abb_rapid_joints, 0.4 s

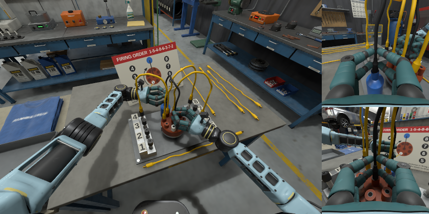R joints -5 40 -23 118 115 -20 9, 466 -66 159, 59 81 0, 81 -59 1, 3, tips 18 -10 129, 19 9 129, -19 12 130, -19 -13 130. L joints 56 4 -34 27 120 -85 -11, 577 -21 160, -10 -99 -2, -99 10 0, 4, tips 19 11 129, 19 -9 129, -19 -12 130, -19 13 130. Torso joints 753. Base. Head 0 49. Camera 128 0 591, 66 0 -75, 0 -100 0
T_ROB_R: MoveAbsJ [-5.1,40.1,-23.1,117.7,115.1,-19.8,9.0], vmax, fine, tool0;
T_ROB_R: g_MoveTo 3.4;
T_ROB_R: Set_thumb [17.9,-10.4,129.2];
T_ROB_R: Set_index [18.6,9.2,128.9];
T_ROB_R: Set_middle [-18.6,12.2,130.0];
T_ROB_R: Set_ring [-18.6,-12.6,130.2];
T_ROB_L: MoveAbsJ [55.7,4.3,-33.8,27.3,120.4,-84.8,-11.5], vmax, fine, tool0;
T_ROB_L: g_MoveTo 3.6;
T_ROB_L: Set_thumb [19.0,10.6,129.5];
T_ROB_L: Set_index [18.6,-9.2,129.3];
T_ROB_L: Set_middle [-18.6,-12.2,130.3];
T_ROB_L: Set_ring [-18.6,12.5,130.0];
Set_torso [753.3];
Set_base [0.0,0.0,0.0];
Set_head [-0.1,48.7];

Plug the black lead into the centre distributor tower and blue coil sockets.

T_ROB_R: MoveAbsJ [-4.2,42.3,-24.4,118.6,116.4,-18.0,9.4], vmax, fine, tool0;
T_ROB_R: g_MoveTo 0.0;
T_ROB_R: Set_thumb [18.2,9.8,118.2];
T_ROB_R: Set_index [18.6,-20.9,108.8];
T_ROB_R: Set_middle [-18.6,-21.3,108.3];
T_ROB_R: Set_ring [-18.6,21.6,108.4];
T_ROB_L: MoveAbsJ [54.1,5.5,-33.8,31.6,120.1,-83.6,-9.2], vmax, fine, tool0;
T_ROB_L: g_MoveTo 0.0;
T_ROB_L: Set_thumb [18.8,-10.3,117.6];
T_ROB_L: Set_index [18.6,20.8,109.3];
T_ROB_L: Set_middle [-18.6,21.9,108.1];
T_ROB_L: Set_ring [-18.6,-20.7,108.9];
